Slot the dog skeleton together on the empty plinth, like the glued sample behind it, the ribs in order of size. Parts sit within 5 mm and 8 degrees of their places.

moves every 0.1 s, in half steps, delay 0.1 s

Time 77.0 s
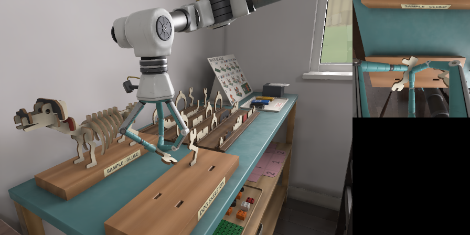C517 R488563379500600499586501551007t500483666i507504666m496504667e534473453

R537488512502446499500
R538486514500446500500
R538486511500448500500
R540486513500448500500
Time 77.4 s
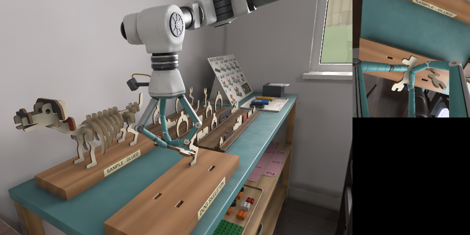C517 R493562381500600500568500574007t500483666i507504666m496504667e536472458

R540488513500448500500
R538488514500448500500
R538488514500448500500
R538486511500448500500e515484526
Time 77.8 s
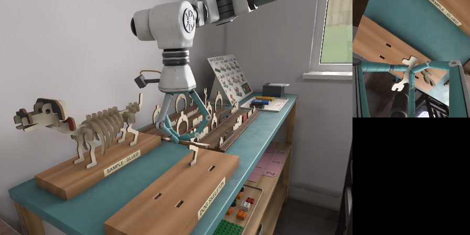C517 R499560384500600499544501590007t500483666i507504666m496504667e538470462

R538486511500448500500
R538486511501448502500
R540488513501448502500
R538488514503448500500
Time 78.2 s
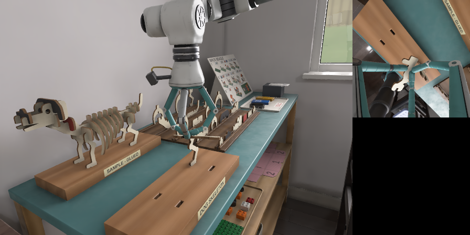C517 R505558386499600499516501599007t500483666i507504666m496504667e540468466

R538490514502448499500
R538490514502448499500
R540490513500448500500
R538492511500448500500
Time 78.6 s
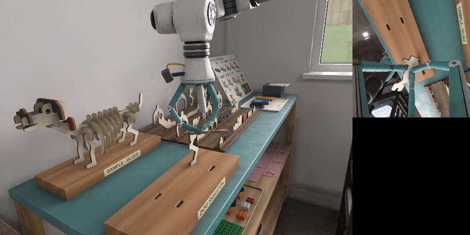C517 R511557388499600500488500599007t500483666i507504666m496504667e543466470

R538494511500448500500
R538498511500448500500
R538500514500448500500
R538504514501448502500
